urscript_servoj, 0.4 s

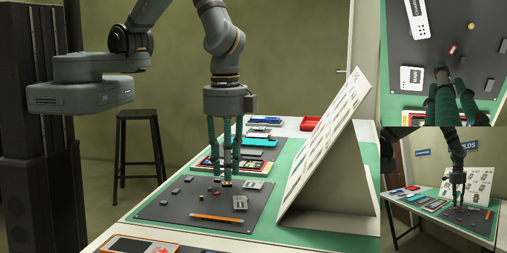R joints -18 46 42 109 -8 33 3, 532 -124 41, 1 0 -100, -63 -77 0, 35. Torso joints 807. Base. Camera 781 -1026 358, -34 91 -22, 94 34 -3
servoj([-0.3124, 0.8053, 0.7304, 1.9011, -0.1460, 0.5783, 0.0437])
rq_move(186)
set_torso([0.807])
set_base([0.000, 0.000, 0.0000])

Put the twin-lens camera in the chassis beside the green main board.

servoj([-0.3099, 0.7970, 0.7757, 1.8794, -0.1513, 0.5638, 0.0623])
